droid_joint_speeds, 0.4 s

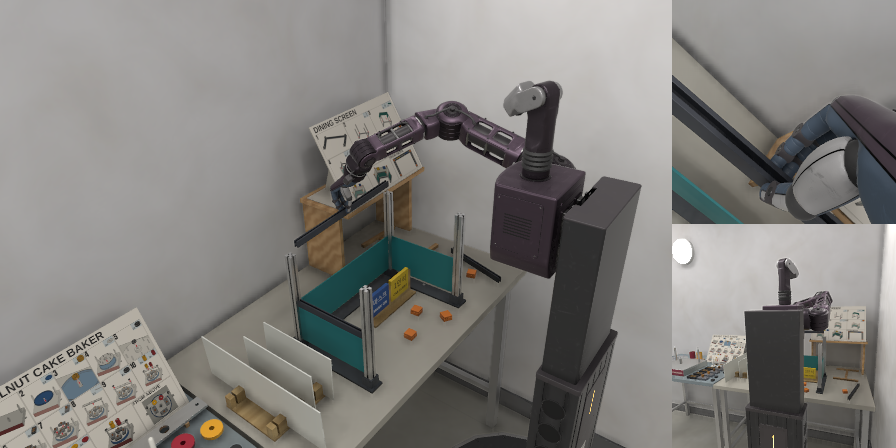R joints 110 4 -113 74 87 -64 70, 579 73 364, -12 -2 -99, 99 5 -12, 9, tips 12 27 104, 17 48 105, 4 49 105, -11 47 103, -23 45 92. Torso joints 794. Base. Camera -403 1174 1157, 59 -64 -50, -76 -65 -7

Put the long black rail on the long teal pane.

[-0.10, -0.10, -0.03, -0.12, -0.04, -0.01, 0.00, 1.00, 0.000, 0.000, 0.000, 0.000, 0.000, 0.000, 0.000, 0.000, 0.000, 0.000, 0.000, 0.000, 0.000, 0.000, 0.000, 0.000, 0.000, 0.000, 0.000]
